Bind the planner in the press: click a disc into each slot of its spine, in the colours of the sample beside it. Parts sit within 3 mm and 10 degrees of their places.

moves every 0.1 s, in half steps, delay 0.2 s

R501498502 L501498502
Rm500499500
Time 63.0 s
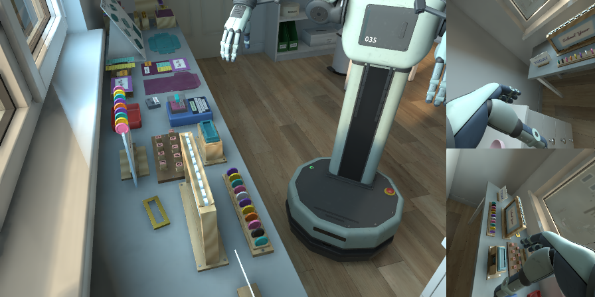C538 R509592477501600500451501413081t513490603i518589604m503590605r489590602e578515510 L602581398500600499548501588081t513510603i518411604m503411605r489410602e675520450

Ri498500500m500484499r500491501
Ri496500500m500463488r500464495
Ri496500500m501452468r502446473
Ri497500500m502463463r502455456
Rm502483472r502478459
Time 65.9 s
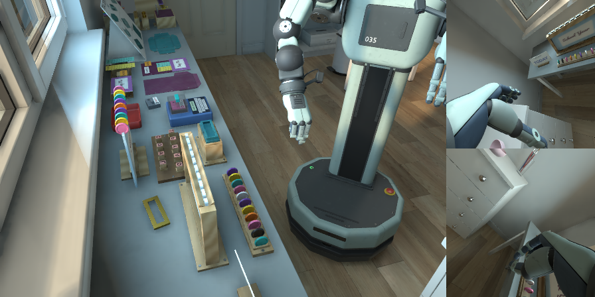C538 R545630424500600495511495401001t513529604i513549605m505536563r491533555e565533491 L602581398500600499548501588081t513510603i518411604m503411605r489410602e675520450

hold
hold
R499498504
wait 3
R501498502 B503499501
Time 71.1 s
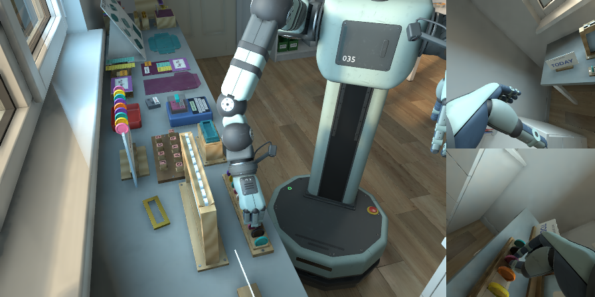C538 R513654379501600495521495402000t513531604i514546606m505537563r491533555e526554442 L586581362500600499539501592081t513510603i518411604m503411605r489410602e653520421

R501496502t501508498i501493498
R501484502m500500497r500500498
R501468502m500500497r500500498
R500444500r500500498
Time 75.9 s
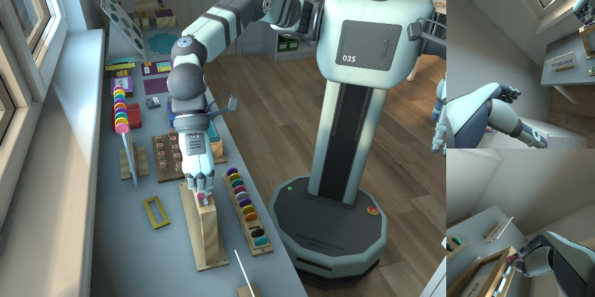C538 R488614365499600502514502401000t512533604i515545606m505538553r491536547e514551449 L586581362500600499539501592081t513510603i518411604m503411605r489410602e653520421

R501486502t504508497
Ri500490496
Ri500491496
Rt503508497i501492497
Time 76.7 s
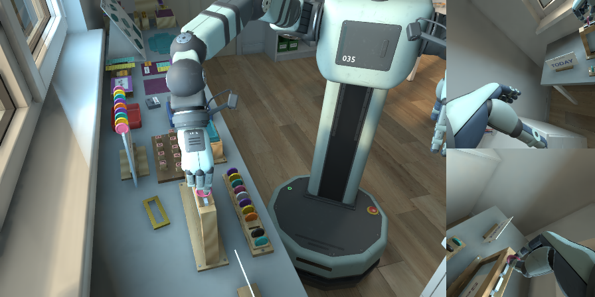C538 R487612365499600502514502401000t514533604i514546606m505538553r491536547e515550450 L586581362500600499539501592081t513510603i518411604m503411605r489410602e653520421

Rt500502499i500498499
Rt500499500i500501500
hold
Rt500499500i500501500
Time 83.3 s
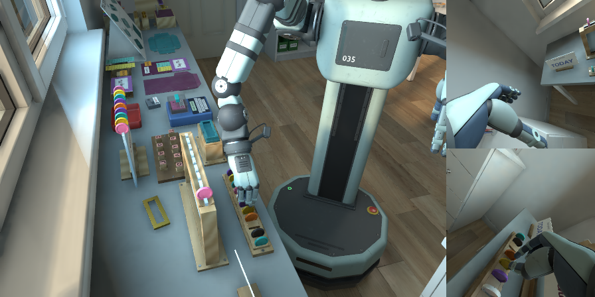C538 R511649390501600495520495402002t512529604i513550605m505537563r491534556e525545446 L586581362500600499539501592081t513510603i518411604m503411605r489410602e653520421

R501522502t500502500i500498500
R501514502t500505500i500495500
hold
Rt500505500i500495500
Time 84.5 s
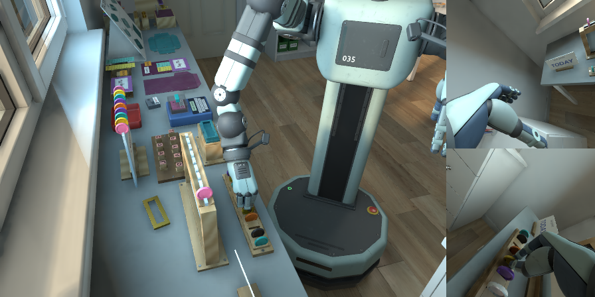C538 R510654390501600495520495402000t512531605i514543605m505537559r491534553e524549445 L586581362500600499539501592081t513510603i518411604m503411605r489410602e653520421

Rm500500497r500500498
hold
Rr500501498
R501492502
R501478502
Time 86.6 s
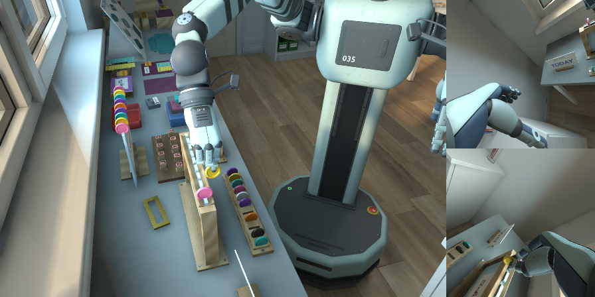C538 R489607372501600496521495402000t512531605i514543605m505538554r491536548e516540455 L586581362500600499539501592081t513510603i518411604m503411605r489410602e653520421

hold
hold
hold
hold
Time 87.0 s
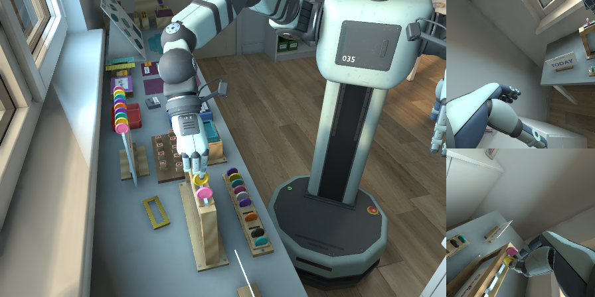C538 R485609371501600495521495402000t512531605i514543605m505538554r491536548e513544455 L586581362500600499539501592081t513510603i518411604m503411605r489410602e653520421

hold
hold
hold
R506498498504508501500t503516494i501493497
R506498498509514501500t504517494i502492497r500500499
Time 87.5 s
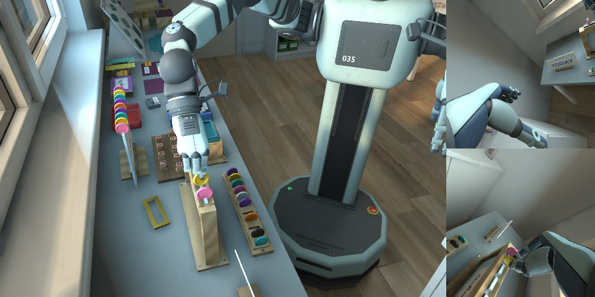C538 R485609371501600495521495402000t512531605i514543605m505538554r491536548e513544455 L586581362500600499539501592081t513510603i518411604m503411605r489410602e653520421

R506504498507510502500t504516495m500500499
R503512501
R501516504
R499516504i500491496
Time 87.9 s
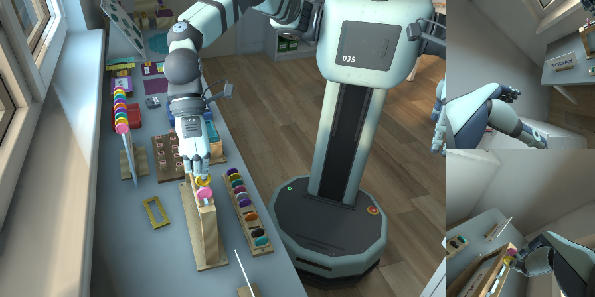C538 R486610371500600499514499401000t513531605i515543606m505538553r491536547e515543453 L586581362500600499539501592081t513510603i518411604m503411605r489410602e653520421

R501518504
R502518506
R504518505
hold
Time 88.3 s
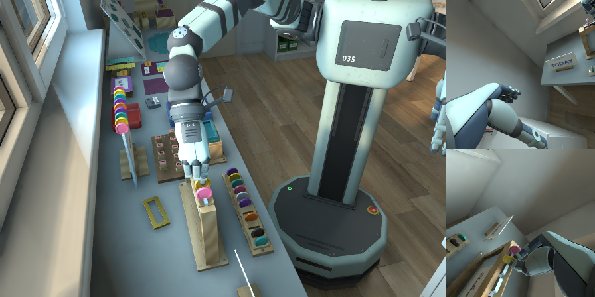C538 R486613371500600499514499401000t512531605i514543605m505538553r491536547e515544453 L586580362500600499539501592081t513510603i518411604m503411605r489410602e653520421

hold
R501516504
R502520506
hold
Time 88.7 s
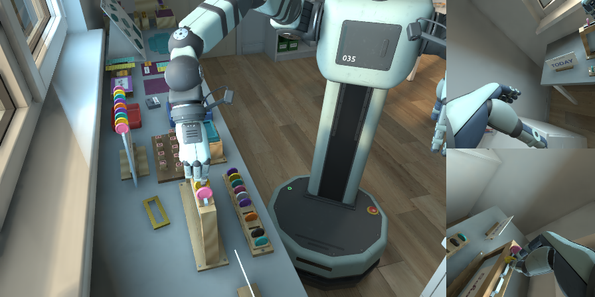C538 R486613371499600498514499401000t512531605i514543605m505538553r491536547e515545453 L586581362500600499539501592081t513510603i518411604m503411605r489410602e653520421

hold
hold
R501504504t505515495i501493498
R503494501t504514495i501494498
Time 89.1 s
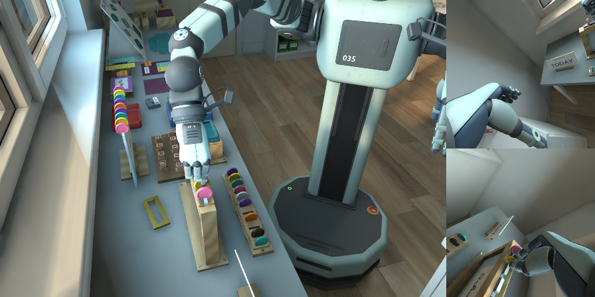C538 R486614371499600498514498401000t512531605i514543605m505538553r491536547e515545452 L586581362500600499539501592081t513510603i518411604m503411605r489410602e653520421

R503492501t504513496i501494498
hold
Rt503512496
hold
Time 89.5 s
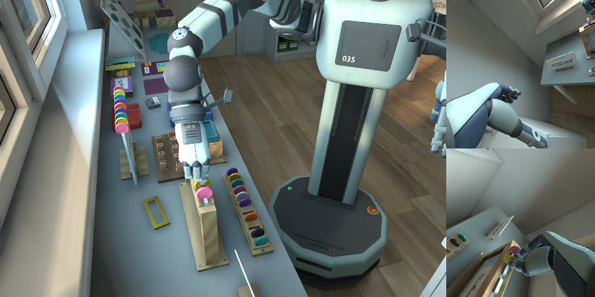C538 R486613371500600500514500401000t513532605i514544606m505538553r491536547e515545453 L585581362500600499539501592081t513510603i518411604m503411605r489410602e653520421

Rt502511496i501494498
hold
hold
Rm500500501r500500501
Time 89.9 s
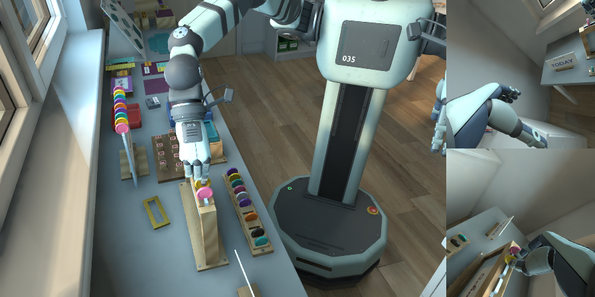C538 R486612371500600499514499401000t513532605i514544606m505538553r491536547e515544453 L586581362500600499539501592081t513510603i518411604m503411605r489410602e653520421

hold
hold
Rt501506498i500497499
Rt501500500i500501500m500500499r500500499
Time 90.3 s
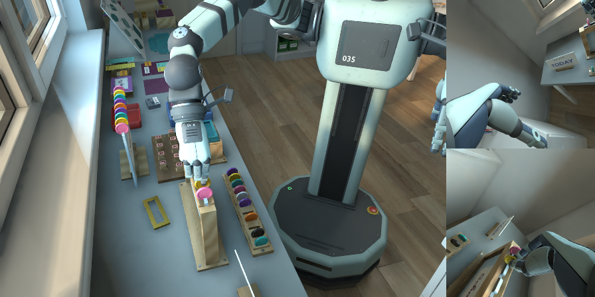C538 R486613371500600499514499401000t513531605i514544606m505538554r491536548e515544453 L586581362500600499539501592081t513510603i518411604m503411605r489410602e653520421

Rt500499500
hold
R501500502t500500499i499502501
Ri499503501
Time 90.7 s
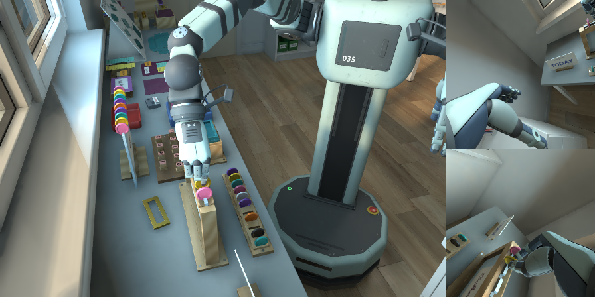C538 R486613371500600499514499401000t513529606i514544606m505538553r491536547e515544453 L586581362500600499539501592081t513510603i518411604m503411605r489410602e653520421

Rt501497499i499508500m500500501r500500501
Rt500495500i499510499m500499504r500499504
Rt500496500i500507499m500499506
Rt500499500i500503500m500500503r500499505
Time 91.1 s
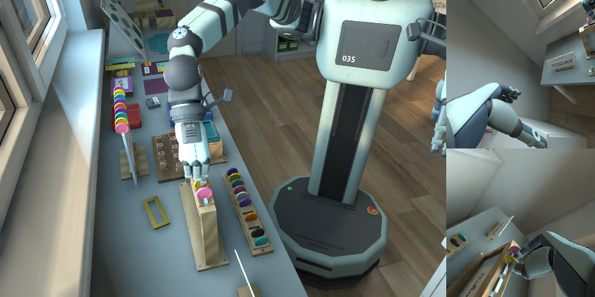C538 R486613371500600499514499401003t513528605i513548606m505538553r491536547e515545453 L586581362500600499539501592081t513510603i518411604m503411605r489410602e653520421

R501494504t500501500m500498504r500499504
R501486504t500502500m500499503r500499504
R502478499498498501500t499497500i499503500m500499503
R504476494496496499500t499495500i499506500m500500502
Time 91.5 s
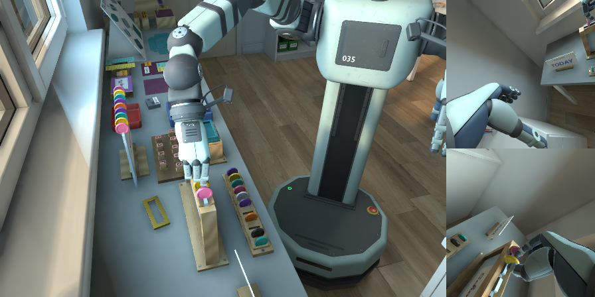C538 R486612371500600499514499401006t513525605i513553606m506536559r491534553e515544453 L586581362500600499539501592081t513510603i518411604m503411605r489410602e653520421

R506482487495492498500t500495500r500500501
R507494483495490498500m500501501
R505502484496492499500m500501501
hold
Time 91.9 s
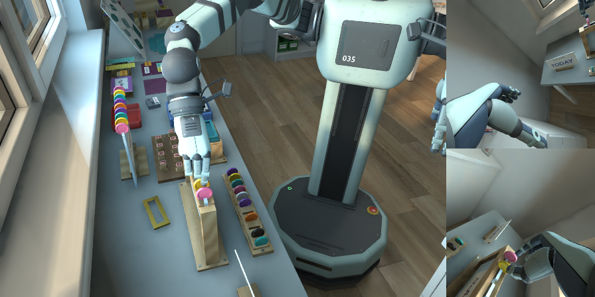C538 R486608369501600497519497402013t512521605i512558606m506536561r491534555e514545453 L586581362500600499539501592081t513510603i518411604m503411605r489410602e653520421

hold
hold
R503498503
hold
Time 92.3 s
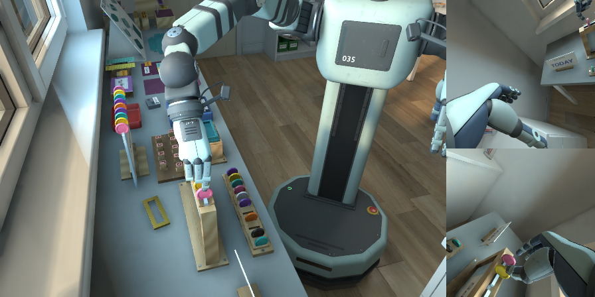C538 R487609367501600495521495402014t513521605i512559606m506536562r491534556e512548452 L586581362500600499539501592081t513510603i518411604m503411605r489410602e653520421

R503500501
R503506501
R503512503
R500516506
R499518509t500499500
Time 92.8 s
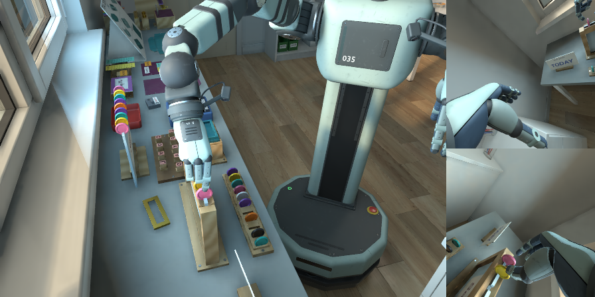C538 R487609366501600495521495402014t513521605i512559606m506536562r491534556e512548452 L586581362500600499539501592081t513510603i518411604m503411605r489410602e653520421

R498520507
Rt500496501
hold
Rt500494501
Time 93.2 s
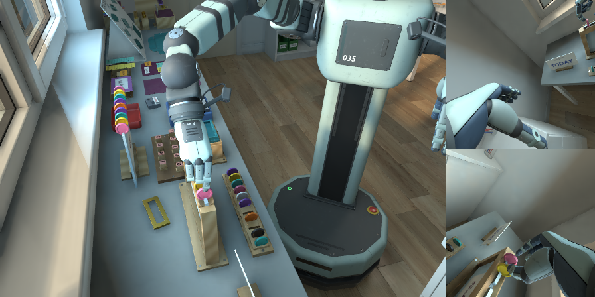C538 R487610367501600495521495402011t512524604i512559606m506536562r491534556e512548452 L586580362500600499539501592081t513510603i518411604m503411605r489410602e653520421

R501514504
R508492504t500493502
R522466507t500494501i500496499
R555454513t501498501i501493500
R587464521
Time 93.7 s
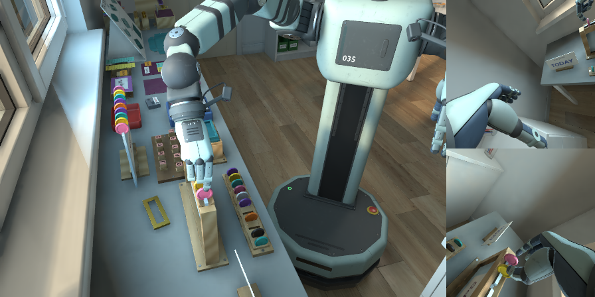C538 R488609367501600496521496402016t512519605i512559606m506536562r491534556e513548452 L586581362500600499539501592081t513510603i518411604m503411605r489410602e653520421

R596506520i501495500
R586550511t500507499i500496499
R563584499t501511498i501493498m500500498r500500498
R544600493t500505500i500499500m499500500r501500500
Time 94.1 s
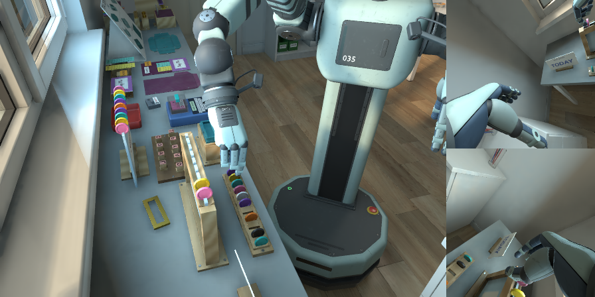C538 R505606370501600495521495402012t513519605i513552606m506537562r491534556e524535454 L586580362500600499539501592081t513510603i518411604m503411605r489410602e653520421

R532606493t500504500m500500501r500500501
R526608495t499498500r500500501
R520606495t500504499i500496499m500500499r500500499
R516600497t500501500i500501500m499500500r500500499
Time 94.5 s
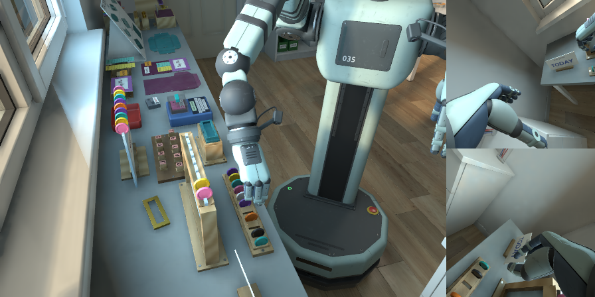C538 R514628369501600496521495402004t513526604i514549605m505536562r492534556e530540448 L586581362500600499539501592081t513510603i518411604m503411605r489410602e653520421

R508580499i500498500m499500500
R504556501t500505499i500496499m500500499r500500499
R501528502t500501500i500502500m501500500r500500501
R501508502
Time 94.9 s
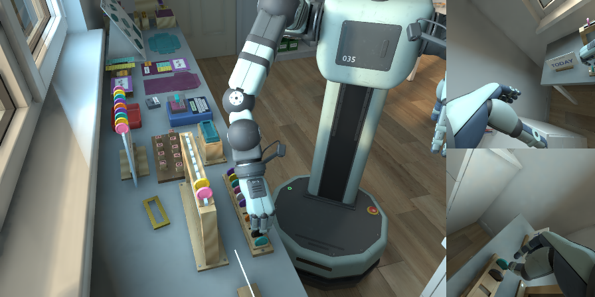C538 R516647368501600495521495402002t513528604i513548605m505536562r492534555e529553441 L586581362500600499539501592081t513510603i518411604m503411605r489410602e653520421

Rm500500501
hold
R501500502
R500506500
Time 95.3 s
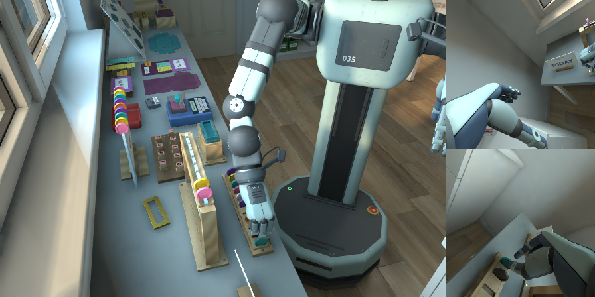C538 R516650368501600495521495402002t513529604i514550605m505537562r492534556e529556440 L586581362500600499539501592081t513510603i518411604m503411605r489410602e653520421

R497514499
R498520501
R501522502t500501500
R501512502t500504500i500497500
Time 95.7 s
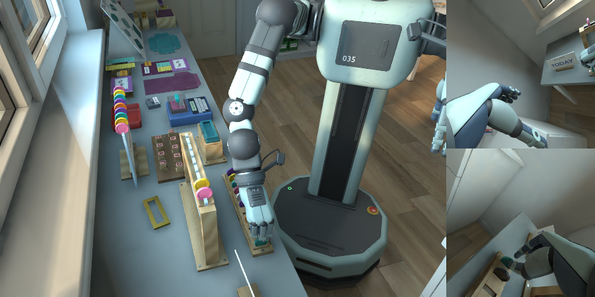C538 R516652367501600495521495402002t513529604i514550605m505537562r492534556e529557440 L586581362500600499539501592081t513510603i518411604m503411605r489410602e653520421

R501504502
Rt500504500i500496500
Rt500503500i500496500
Rt500501500i500499500
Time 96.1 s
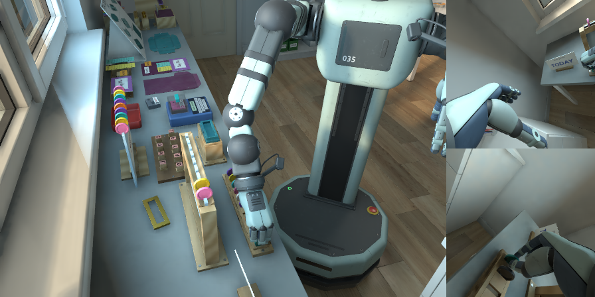C538 R516654367501600495521495402000t513532604i514548605m505537562r492534556e528559439 L586581362500600499539501592081t513510603i518411604m503411605r489410602e653520421

Rt500505498i501495498m500500498r500500498
R501496502t500506497i501494497m500500497
R501484504t500508498i501493498r500500497
R499466504t501507498m500500497
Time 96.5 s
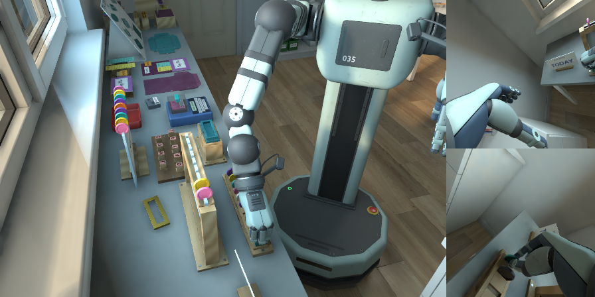C538 R516654367501600495521495402000t513533604i514547605m505537562r492534555e528560439 L586581362500600499539501592081t513510603i518411604m503411605r489410602e653520421

R498442507m500500497r500500498
R493420511r500500498
R489406517m500500497r500500498
R484402522
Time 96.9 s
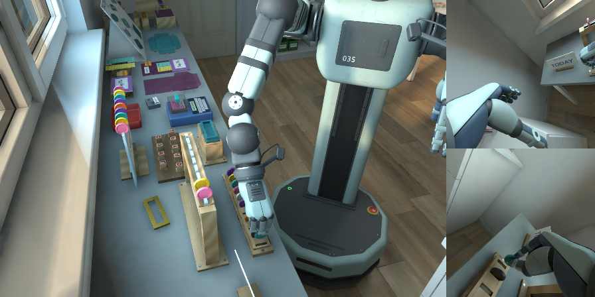C538 R516646368501600495521495402000t513533604i513547606m505537558r492534552e529554441 L586581362500600499539501592081t513510603i518411604m503411605r489410602e653520421

R480402528m500500498r500500498e505442534
R473406533
R466408537
R459414535
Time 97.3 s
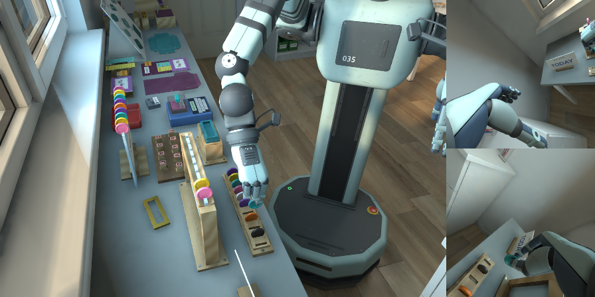C538 R512625372501600495521495402000t513533604i513547606m505537555r492534550e530540448 L586581362500600499539501592081t513510603i518411604m503411605r489410602e653520421

R444424528m500501499r500501499
R428440518
R417468503
R415498493
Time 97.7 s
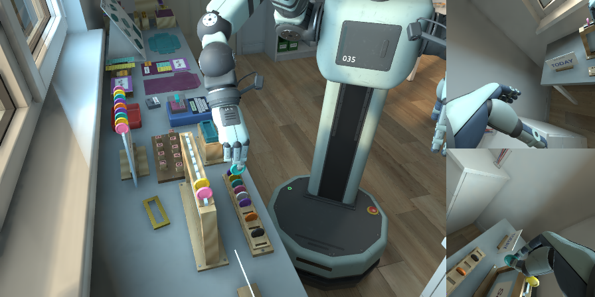C538 R502608379501600495521495402000t513533604i513547606m505537555r492534549e527531457 L586581362500600499539501592081t513510603i518411604m503411605r489410602e653520421

R433516491
R458520493
R482512498
hold
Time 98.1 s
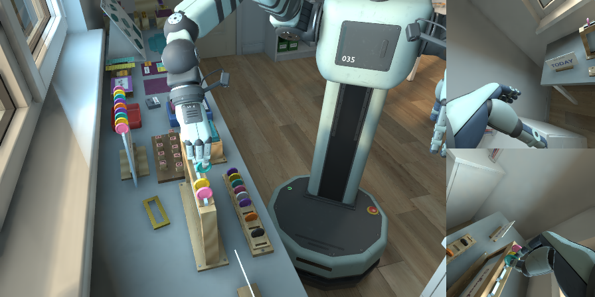C538 R486608378501600496521495402000t513533604i513547606m505538554r492535548e515538458 L585581362500600499539501592081t513510603i518411604m503411605r489410602e653520421

R503498501
hold
hold
R503502501493504498500
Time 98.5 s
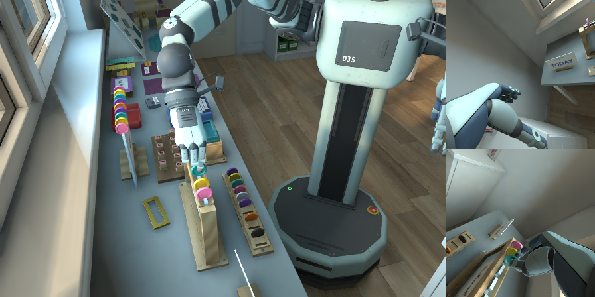C538 R484609377501600495521495402000t513533604i513547606m505538554r492535548e513540457 L586581362500600499539501592081t513510603i518411604m503411605r489410602e653520421

R503504503487506498500
R502508506
R501510504496502499500
R503512501
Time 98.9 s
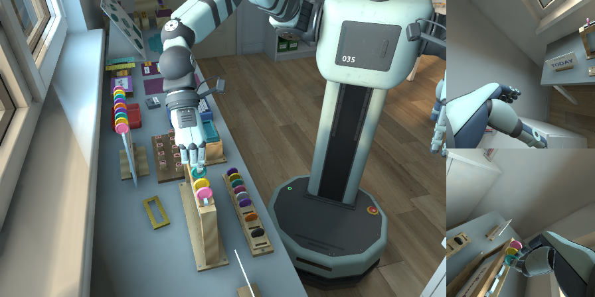C538 R484610377502599490518490402000t513533604i513547606m505538554r492535548e513539458 L586581362500600499539501592081t513510603i518411604m503411605r489410602e653520421

R503512501
hold
hold
hold
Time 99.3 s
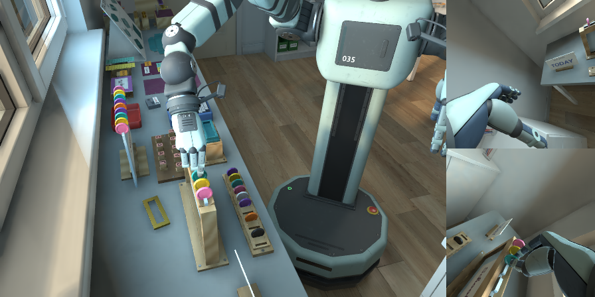C538 R484613377502599489518489402000t513533604i513547606m505538554r492535548e513540458 L586581362500600499539501592081t513510603i518411604m503411605r489410602e653520421

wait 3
R503498501
hold
hold
Rt501503499i501496499
Rt500501500i500499500
Rt500499500i500501500
hold
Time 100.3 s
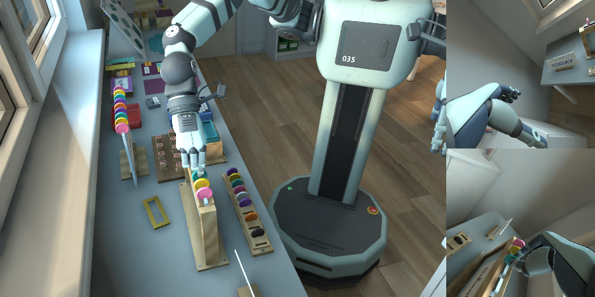C538 R484613377502599489518489402000t513533604i514547606m505538554r492535548e513540458 L586581362500600499539501592081t513510603i518411604m503411605r489410602e653520421

Rt500499500i500501500
Rt500499500i500502500
Rt500496500i499505500
Ri499504500
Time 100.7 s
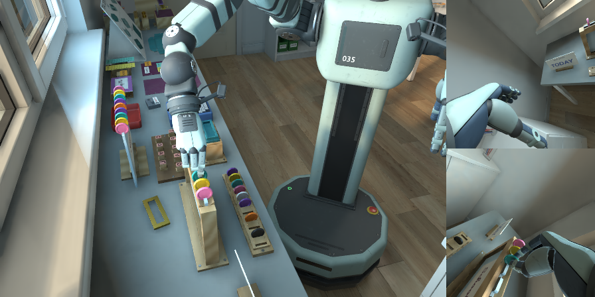C538 R484613377502599489518489402000t513532604i513548606m505538554r492535548e513540458 L586581362500600499539501592081t513510603i518411604m503411605r489410602e653520421

Rm500499503r500499503
Rt500498500r500499505
Rm500498504
Rm500499504r500500504
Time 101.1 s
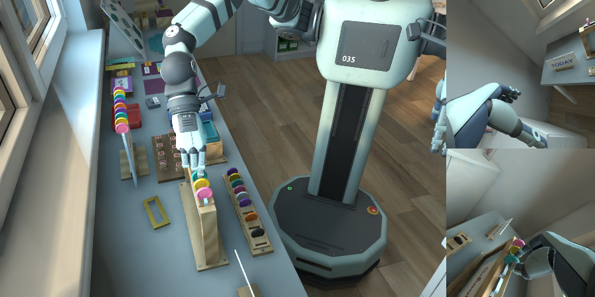C538 R484613377502599489518489402004t512528604i513552606m505538555r492535549e513540458 L586581362500600499539501592081t513510603i518411604m503411605r489410602e653520421

R503492501
R503484501r500500502
R504478499503498501500t500497500i500502499m500500502
R504476494506498500500t500493500i500505499
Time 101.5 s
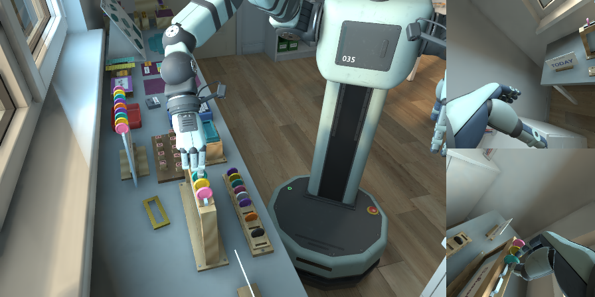C538 R484612377502599489518489402004t512527604i513553606m505536560r492534554e513540458 L586581362500600499539501592081t513510603i518411604m503411605r489410602e653520421

R506484485507496502500
R509496478507496502500i500504500m500501501
R509502478505498502500
R505500490503498501500
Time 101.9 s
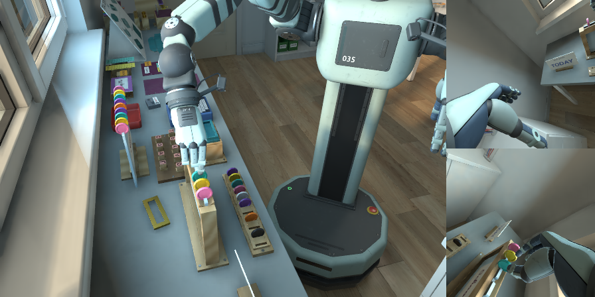C538 R484608376502600492520492402011t512522604i513556605m505536562r492534555e513540457 L586581362500600499539501592081t513510603i518411604m503411605r489410602e653520421

hold
hold
hold
R501506502
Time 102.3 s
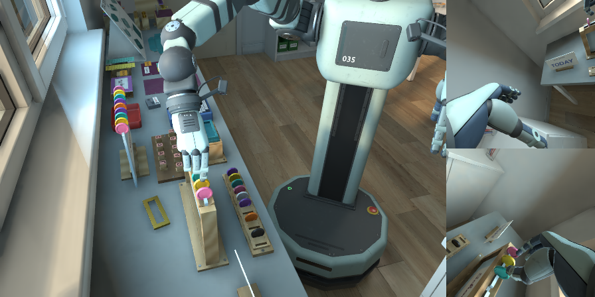C538 R485609372501600495521495402014t512521604i513558605m505537562r492534555e513543455 L586581362500600499539501592081t513510603i518411604m503411605r489410602e653520421

R501514504
R500518506
R501518508
R500520506
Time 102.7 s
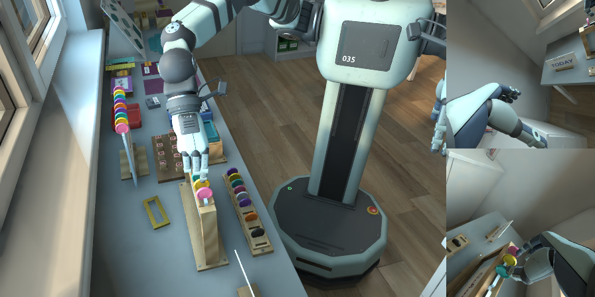C538 R485610373501600495521495402014t512521604i513558605m505537562r492534555e513544455 L586581362500600499539501592081t513510603i518411604m503411605r489410602e653520421

Rt501497501
hold
Rt502495501
R501514504t502495502
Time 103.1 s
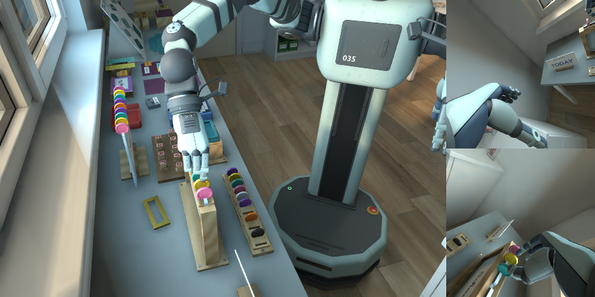C538 R485610373501600494521494402011t512523603i513558605m505537562r492534555e513544455 L586580362500600499539501592081t513510603i518411604m503411605r489410602e653520421

R506490506t502494502
R519466512t501495501
R553452524t500498500i500496500
R581464540
R588504552
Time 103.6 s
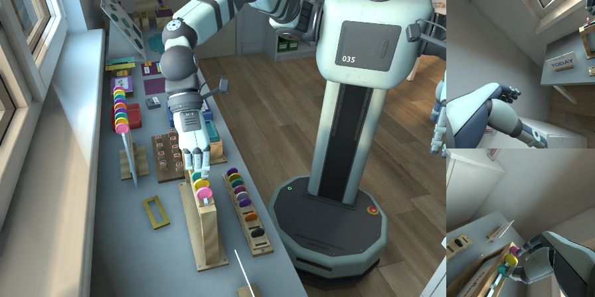C538 R487608374501600495521495402016t513519605i513558605m505537562r492534555e514541456 L585581361500600499539500592081t513510603i518411604m503411605r489410602e653520421

R572548556t500501500i500496500
R548582553502502499500i500496500
R528598550t500502500i500499500
R518604545t500507499i500496499m500500499r500500499
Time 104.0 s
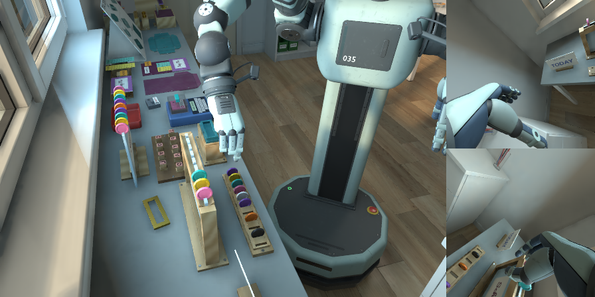C538 R503608383501600494521494402014t513519605i513554605m505537562r492534555e528528460 L586580362500600499539501592081t513510603i518411604m503411605r489410602e653520421

R512604542t500502500i500499500m499500500r500500501
R510604535t500504500m500500501r500500501
R507602527t500504500m500500501r500500501
R505584515
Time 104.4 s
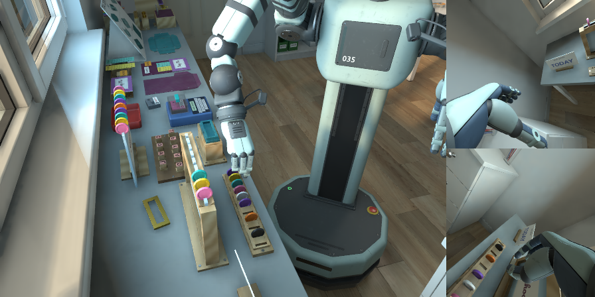C538 R508629393501600495521495402008t513523604i513550605m505537562r492534555e528532455 L586581362500600499539501592081t513510603i518411604m503411605r489410602e653520421

R503558508t500501500
R501528504t500504499i501495499m500500499r500500498
Rt499501500i500499500m500500499r500500499
R501498502t500501500
